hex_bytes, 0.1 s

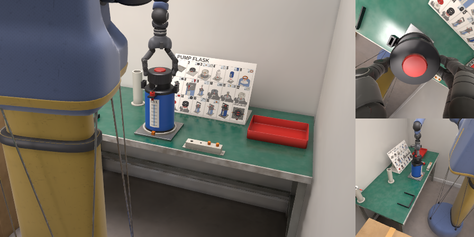R -73 528 1635, 0 100 0, 98 0 20, 112, tips 0 -69 177, 15 66 178, -15 66 178. Base. Camera 846, 1 43 90, 100 -2 0

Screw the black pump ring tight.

8037FC8048197FFA545CD800800800800800800800800800800800800
